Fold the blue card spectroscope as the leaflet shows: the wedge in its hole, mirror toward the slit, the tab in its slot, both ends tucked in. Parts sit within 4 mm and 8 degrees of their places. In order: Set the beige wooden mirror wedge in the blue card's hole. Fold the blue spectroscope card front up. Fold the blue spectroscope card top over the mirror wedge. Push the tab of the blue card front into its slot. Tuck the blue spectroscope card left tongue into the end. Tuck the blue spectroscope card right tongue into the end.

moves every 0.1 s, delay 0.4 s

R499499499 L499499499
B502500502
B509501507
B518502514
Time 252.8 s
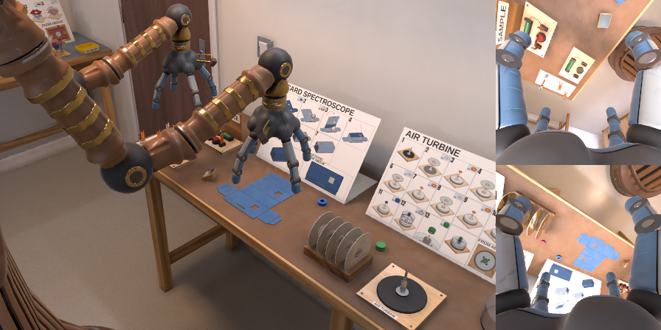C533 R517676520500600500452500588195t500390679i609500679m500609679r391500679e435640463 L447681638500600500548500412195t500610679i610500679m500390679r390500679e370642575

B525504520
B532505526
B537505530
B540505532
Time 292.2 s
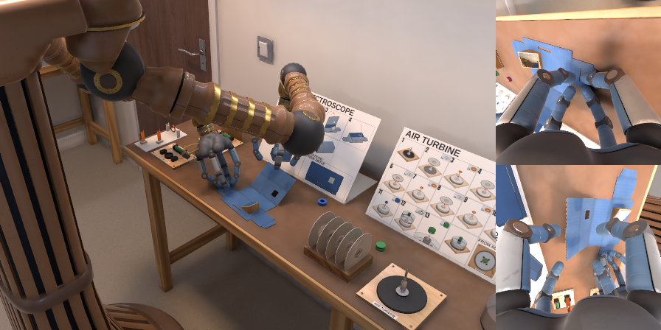C533 R527717595482597483402483508087t500447679i554500679m500554679r441501679e531640501 L483739593535586462407537497022t500521678i521500679m500479679r478499679e361668656

R493509493497500503500t500505500i495500500m500495500 Lt500513506
R497504497499500502500t500504500i495500500m500495500 Lr494505503
Rt500504498i494500498m500494498r506500499 Lt500512505
Rt500501500i499500500m500499500r501500500 Lr494506503
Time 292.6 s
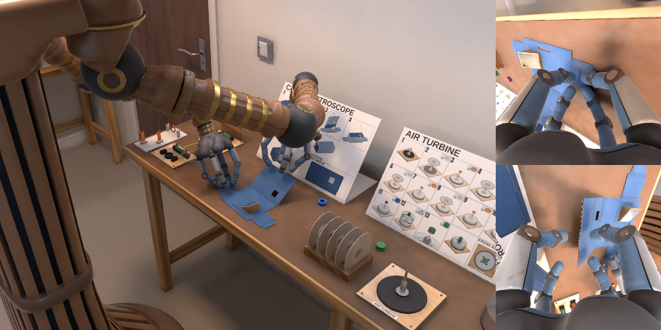C533 R529725597474594478404476511057t500463679i539500679m500540679r441500679e529641511 L482739593535586461407537497021t500520678i521500679m500479679r478499679e361668656

Ri499500500m500499500r505500500
Rm500500501r509500501
Rr511500500 Lr495506502
Rr512500500
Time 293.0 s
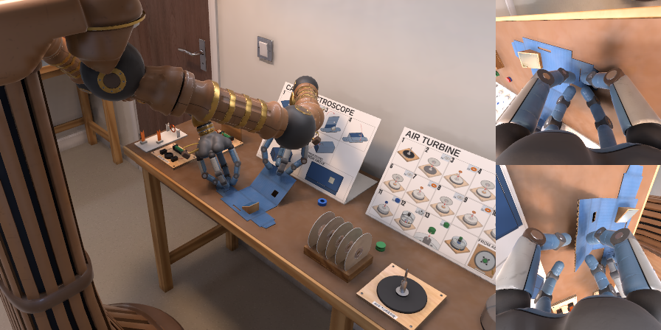C533 R528726596471593476404473511043t500469678i532500678m500532678r443500678e528643512 L482739593535585461407537497021t500520679i521500679m500479679r478499679e361668656

Rr512500500
R499502498499501501500t500504500i496500500m500496500r505500500 Lt500511505
R498509492495504506500t500505500m500495500r505500500
R498514488491506510500t500505500i495500500m500494500r505500500 Lr496507502
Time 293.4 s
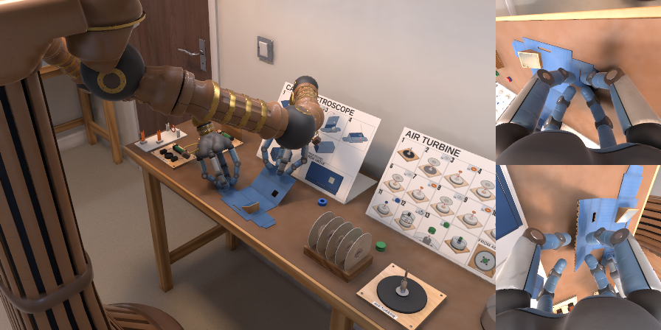C533 R528726596472593476404474511045t500468679i532500679m500532679r452500679e528643512 L482739593535585462407537497021t500520678i521500679m500479679r478499679e361668656

R499511492491505511500t500505500i495500500m500494500
R499505497492502510500t500505500i495500500m500494500r505500500
Rt500505500i495500500m500494500r505500500
R499499500t500505500i495500500m500494500r505500500
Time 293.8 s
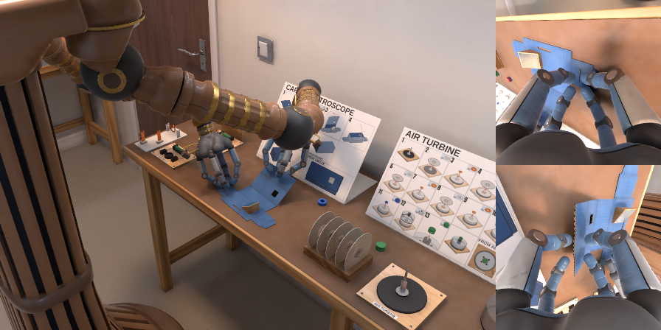C533 R527729594465590473407468517037t500472679i529500679m500529679r461500679e527644513 L482739593535586462407537497021t500520678i521500679m500479679r478499679e361668656

Rt500505500i495500500m500494500r505500500
R500499499500500500500t500506500i495500500m500494500r505500500
Rt500506500i495500500m500493499r505500500
Rt500506500i495500500m500493499r506500500 Lt500511505r496506502
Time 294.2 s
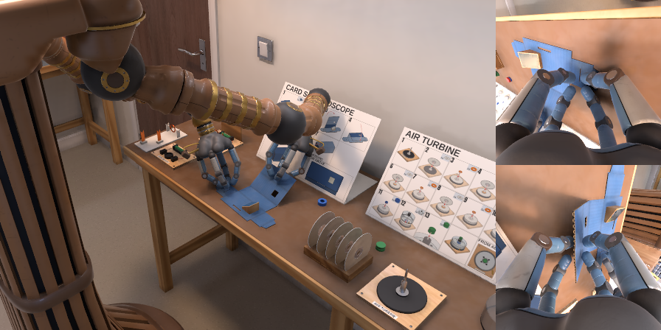C533 R527731592454582466411459523024t500478679i523500679m500522679r467500679e523645521 L482739593535585461407536497021t500520678i521500679m500479679r479500679e361668656

Ri494500500m500498500r506500500
Rt500500499i494500500m500499499r506500500
R498498499500500499500i496500500r506500500
R493491495503500496500i499500499r506500500
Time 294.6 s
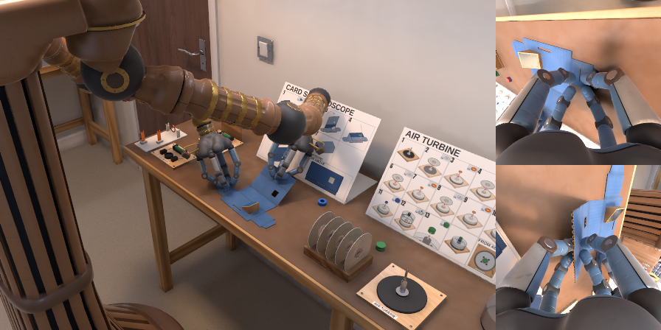C533 R527731592454582466411459523011t500485680i518500679m500515680r473500679e523645522 L482739593535586461407536497021t500520678i521500679m500479679r479500679e361668656

R489484491506500493500r506500499
R488481489507500491500r506500499e513498464
R487481489507500490500r506500500e511497465
R486483488509500488500t500505498i493500497m500493497r506500497e509500462
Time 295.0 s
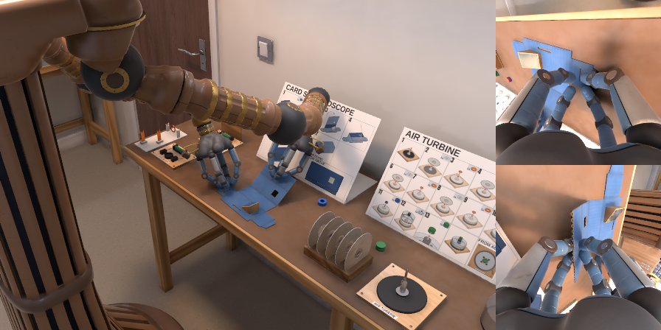C533 R526730592455583467411461522010t500484680i514500680m500514679r480500680e523645521 L482739593535585461407536497021t500520678i521500679m500479679r479500679e361668656

R484485488511500487500t500513493i481500489m500481489r517500489e507502460 Lt500511505
R483485487512500486500t500520487i471500480m500472480r527500480 Lr495505502
R482487485513500484500t500520486i470499478m500470478r527502480
R479488483514500482500
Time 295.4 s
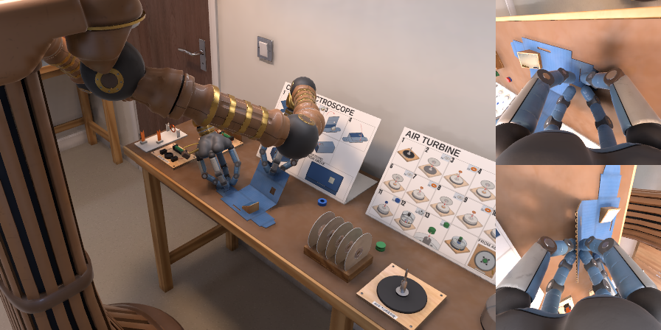C533 R521722588470592477405473518010t500485679i514500679m500514679r485500680e529645504 L482739593535586461407536497021t500520678i521500679m500479679r479500679e361668656

R477490482515500481500t500518488r525503482 Lt500511505
R476494482516500480500e498499466
R476497482516500479500e498498471
R476499483515500480500e494505476 Lr494504503
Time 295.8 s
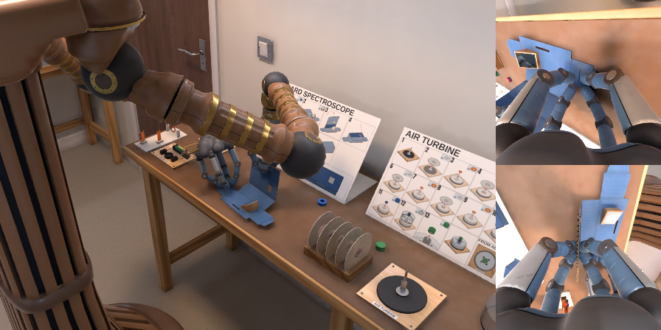C533 R514717583494600495401495515003t500488677i511501678m500511678r489499677e530646485 L482739593535585461407536497020t500519678i521500679m500479679r480501679e361668656

R478502484514500482500
R479504485514500482500
R480506485514500482500i472497479r525504482
R481508485513500483500
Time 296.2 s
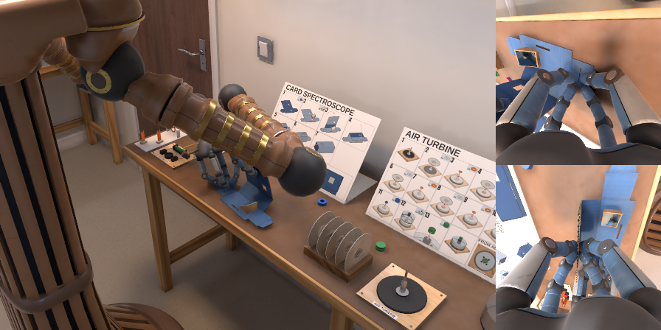C533 R505715576526595519404523517003t500488677i511501678m500511678r489499677e529647469 L482739593535586461407536497020t500519678i521500679m500479679r480501679e361668656

R481509486513500483500
R490509494510500486500 Lt500512505r493503503
R504508504505500492500m501471478r525505482
R512509510502500496500
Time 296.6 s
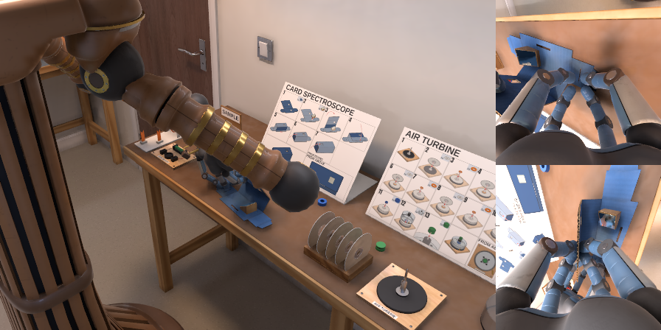C533 R497716570551578537414544525003t500488677i510501677m500511678r489499677e524652462 L482739593534586461407536497020t500519678i521500679m500479679r480501679e361668656

R515511512502500498500
R516509513504500495500
R516504513507500490500m501472479r524506482 Lr492503503
R517504514509499488500
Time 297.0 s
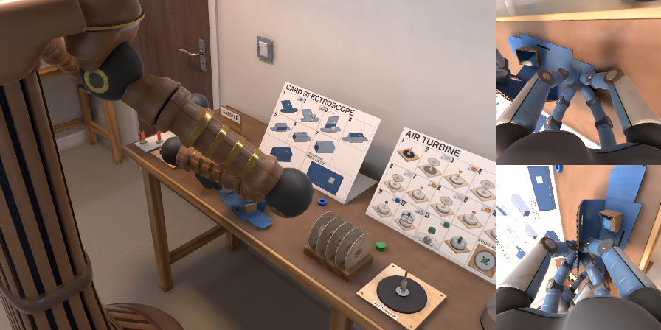C533 R496719569563563546422555531003t500488677i510501677m500511677r489499677e521656462 L482739593535586461407536497020t500519678i521500679m500479679r480501679e361668656

R519506515510499487500t501519488m499472480r524507483
R519510515511500487500 Lr492502504
R517513514511501487500
R514514511509500488500 Lt500513506
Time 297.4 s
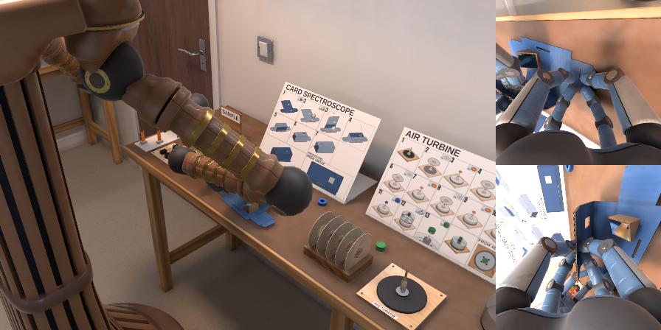C533 R503722575569553550428560535003t500488677i511501677m501511677r489499677e522657465 L482739593535586462407536497020t500519678i521500679m500479679r480501678e361668656

R511514509508500490500
R504503503501500499500
R496488497492500510500t501519488i472496480m500471479r523508484 Lr491501504
R491480494487501517500
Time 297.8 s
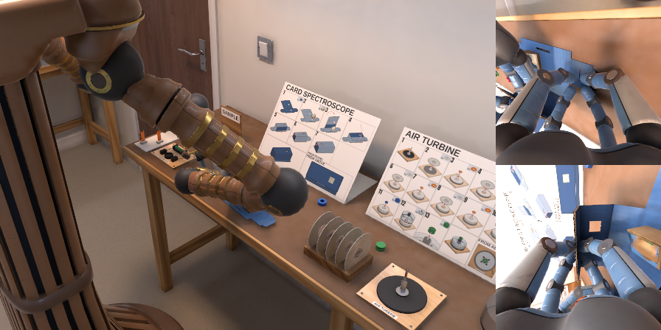C533 R512725581577531556441567544003t500488678i511500677m501511677r489499677e520660469 L482739593535586462407536497020t500519678i521500679m500479679r480501678e361668656

R489479493485501519500
R490481493485500519500
R491483494486500519500
R493489496490500514500t501518488m500470478 Lr491500505
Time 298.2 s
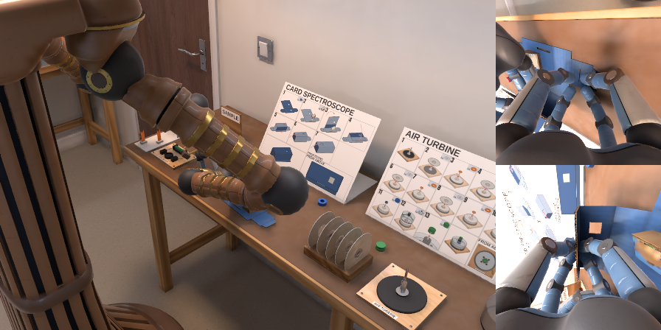C533 R513725581575536555437566542003t500488678i511501677m501511677r489499677e520660470 L482739593535586462407536497020t500519678i521500679m500479679r480501678e361668656

R496495498 Lt500514506
Rt501518488m501471478r522508485
Rt501512492i480495487m501478485r513509491
Rt501511494i482496489m501480487r512504493 Lr490500504
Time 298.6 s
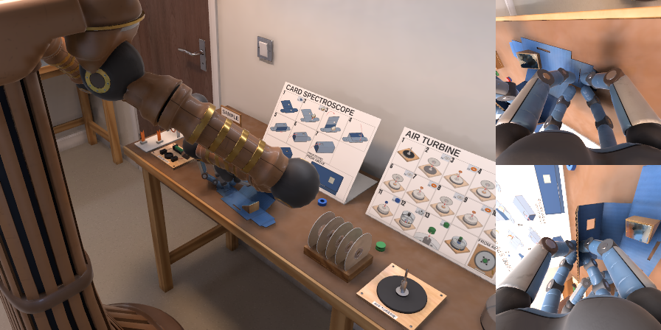C533 R508718578561566544421553530003t500488678i511501677m501511677r489499677e525652465 L482739593535586462407536497020t500519678i521500679m500479679r480501678e361668656

Rt500505498i491498496m500490495r506504497
Rt500501500i499500500m499500500r501500500 Lr489500504
Rt500500499i500500499m500501499r499500499
Rt500499499i501500499m500501499r499501499
Rt500498499i501500499m500501499r498501499
Rt500497499i503499499m500503499r497501499 Lr489500505
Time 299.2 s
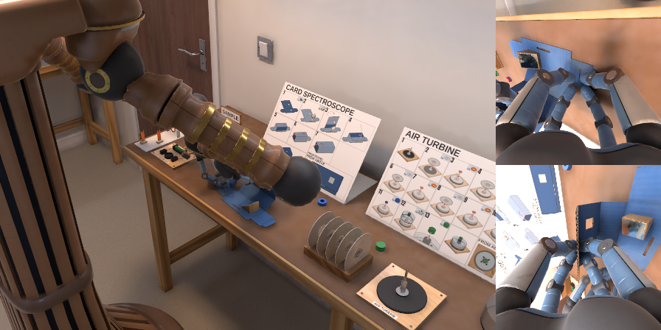C533 R508718578559568543419552529005t500487678i512501679m501512678r488499677e526651465 L482739593535586462407537497020t500519678i521500679m500479679r480500679e361668656

Rt500489500i512499500m499511500r488501501
Rt500484501i520499500m499516501r482501502
Rt500486501i516500501m499515502r484501502 Lt500515507r488500505
Ri509500501
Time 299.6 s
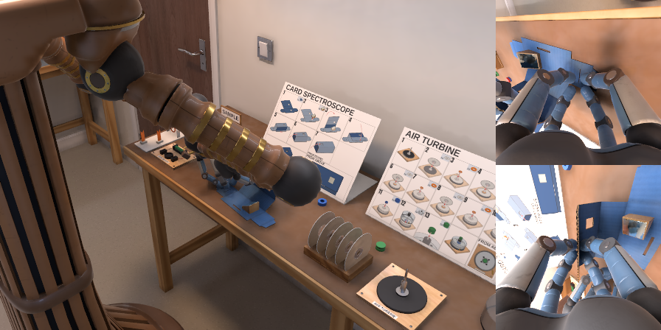C533 R508718578559568543419552529010t500485678i514501678m501514678r486499677e526651465 L482739593535586461407536497020t500519678i521500679m500479679r480500679e361668656

Rr496500501
Rm500502500
R493492495
R484481488 Lt500516506
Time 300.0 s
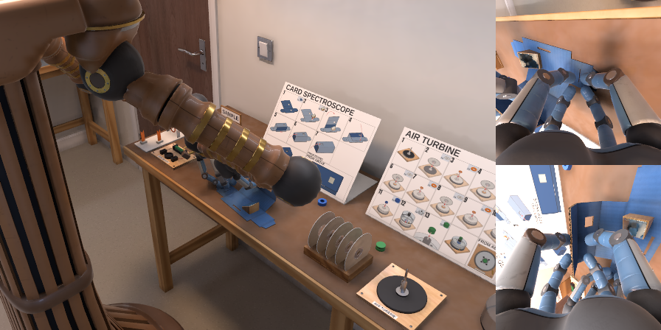C533 R508718578559568543419552529041t500469678i531500678m500530678r469500678e526651465 L482739593535586462407536497020t500519678i521500679m500479679r480500679e361668656

R484474488498500503500r501500500e501498496
R491472494494500507500e504494499 Lr488500505
R502475502490500511500e502497500
R511479510488500515500e502497505
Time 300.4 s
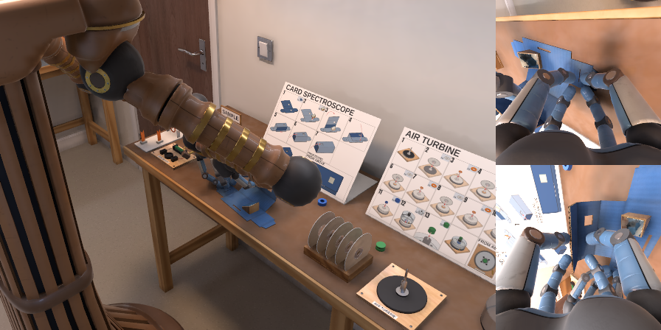C533 R507717577559568543419552529046t500467679i532500678m500532679r467500679e526650465 L482739593535586461407536497020t500519678i521500679m500479679r480500679e361668656

R517485515487500517500e507492512 Lr487500505
R521492518487500517500
R523499519487500518500
R523504519486500518500
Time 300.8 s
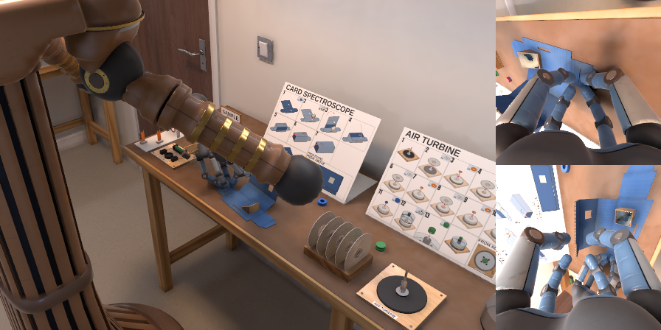C533 R503705575549579536413543523046t500467678i532500678m500533679r468500679e526649463 L482739593535586462407537497020t500519678i521500679m500479679r480500679e361668656

R521509518486500517500
R518514517487500517500 Lt500516506
R515519514487500518500
R513523511487500517500
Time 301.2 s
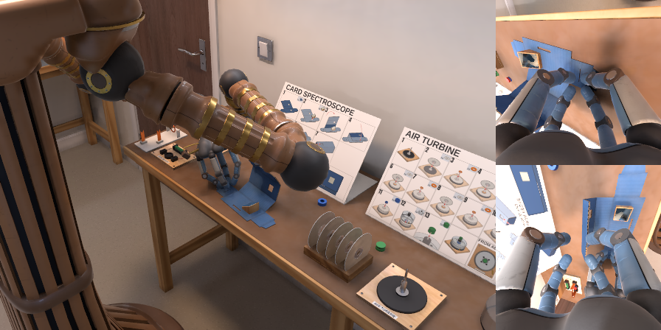C533 R511703581528594520405525518046t500467678i532500678m500533679r468500679e530645471 L482739593535586462407536497020t500519678i521500679m500479679r480500679e361668656

R510525508487500517500
R507527506487501517500
R504528504489501515500 Lt500516507
R501528502491500512500 Lr486499505
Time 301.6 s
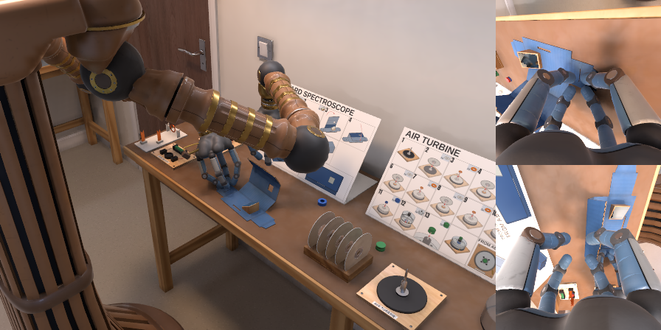C533 R519709588500600500401500515046t500467678i532500678m500533679r468500679e532642485 L483739593535586462407536497021t500520678i521500679m500479679r480500679e361668656

R499524499494500507500
R498518498498500502500
R498511498
hold
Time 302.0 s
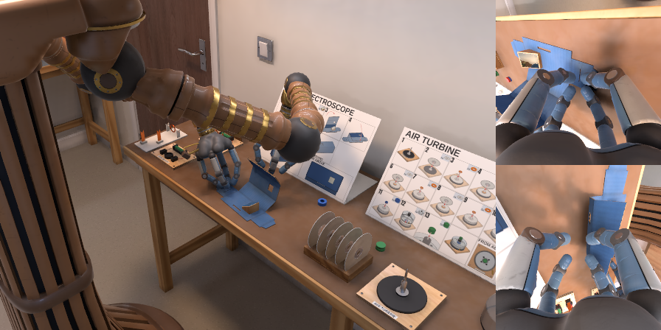C533 R521723590471594479405475518046t500467678i532500678m500533679r468500679e529645500 L483739593535586462407537497021t500520678i521500679m500479679r480500679e361668656

hold
R498499498
R491495492i501500501m500501501e502499493 Lt500515507r488501506
R483491485500501500500e503501485
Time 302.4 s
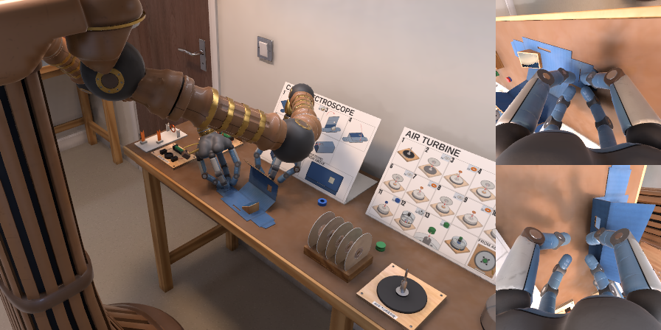C533 R521730590467591476406471519045t500467678i532500678m500532678r468500679e527648505 L483739593535586462407537497021t500520678i521500679m500479679r479499679e361668656

R481490484
R481492485
R480496485499500501500
R479500484498500502500
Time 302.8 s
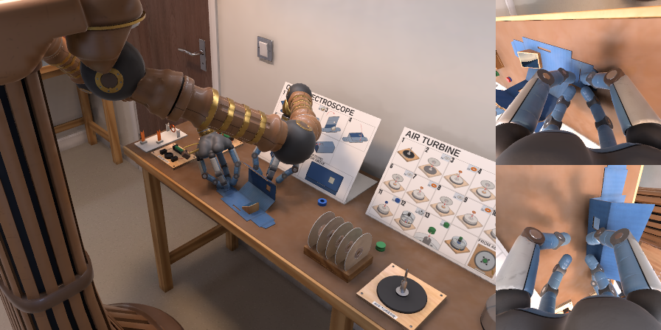C533 R518728588468592476406472519046t500467678i533500679m500533679r468500679e527648503 L483739593535585461407537497021t500520678i521500679m500479679r479499679e361668656

R480504485498500503500 Lr488502505
R481507486498499503500m501501500 Lt500515506
R484510488i501501500e497506495
R487511491498500502500 L498507500500501500500
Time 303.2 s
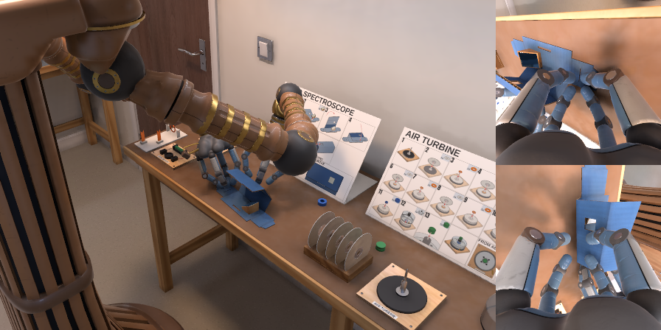C533 R509726581467591476406471520046t500467678i532500679m499532679r468500679e527651495 L482739593535585462407537497020t500520679i521500679m500479679r479499679e361668656

R493507495m501501500 L497499498500506500500
Rr500501500 L493490496501510500500t500505504i497500500m500503500r498501503
L479486492501507500500t500494498i493500497m500507497r509501496e493489510
L466485488501502500500t500478489i481500489m500519489r527500485
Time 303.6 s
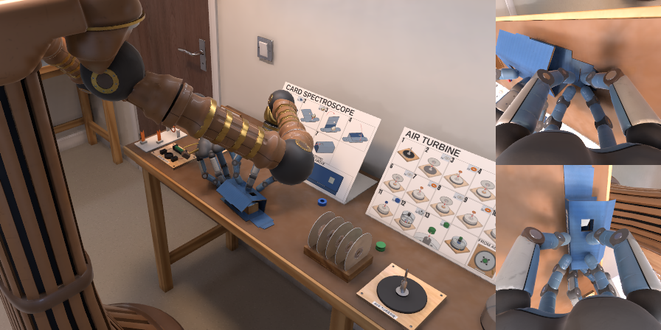C533 R502729575465590474407469520046t500467678i533500679m500533679r468500679e525654490 L482739593535585461407537498021t500520679i521500679m500479679r479499679e361668656

Ri499498500 L461485481507499499500t500474485i473500483m500527483r534500479
Rr500501500 L463487474513498498500t500501501i504500503m500496503r498500502
Rm499499500 L470488467518497498500t500502501i502499502m500498502r499499501
L478489462520496497500t500494497i493499496m500508496r509499495
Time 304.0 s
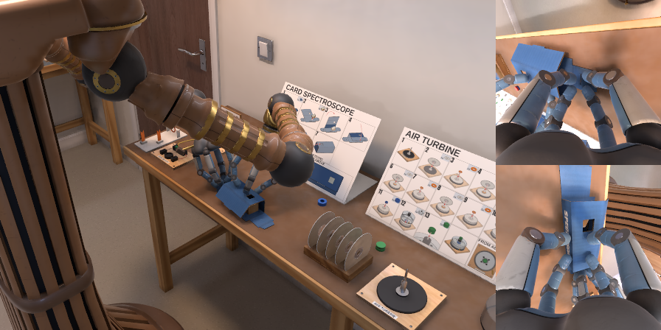C533 R501730575463589473408468520047t500467678i534501679m501534679r467500679e524655490 L476735590531586459407537507016t500520680i516500677m500484677r481500680e360665659

L491491460520495497500t500500501i501500501m500499501r500499501
L502494461519495497500t500501501i502500501m500499501r499500501
L512497465519496497500t500503502i505500503m500496503r495500503e552527461
L519499470518496497500m500497502e542534448
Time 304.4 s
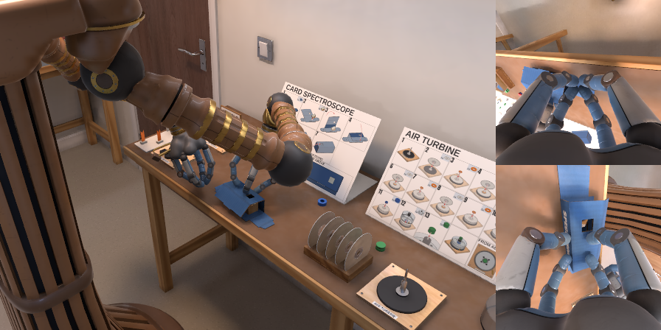C533 R501730575463589473407468520046t500467678i533500679m501533679r467500679e524655490 L461729579536591479408539512007t500514677i512500676m500487676r488500676e353666658

L524502474517496497500e529539437
Ri500498500 L530507481519496496500e520539430
R499500499 L532511487519496496500e513532432
Rm499498500 L519508492512497497500e506517458
